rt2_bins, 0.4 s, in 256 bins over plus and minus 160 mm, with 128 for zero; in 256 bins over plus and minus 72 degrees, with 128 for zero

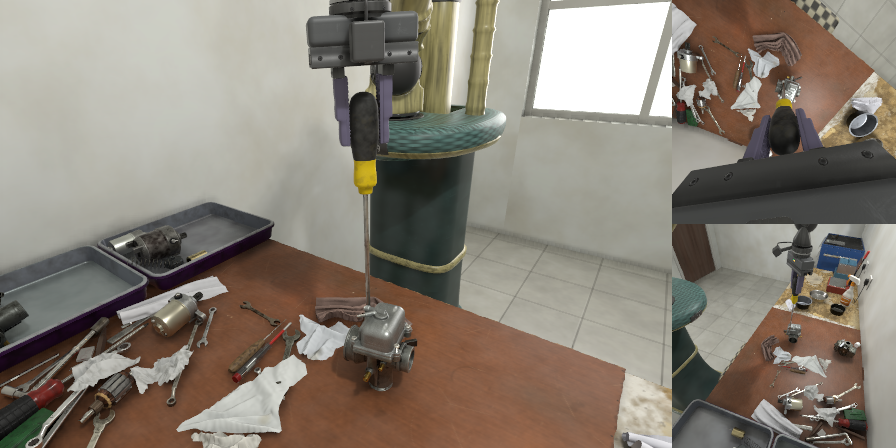R 541 239 344, -1 3 -100, -70 72 3, 33. Camera 924 499 437, -71 -57 -41, -61 79 -3

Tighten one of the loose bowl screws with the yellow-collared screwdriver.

0 126 129 128 128 128 113 201
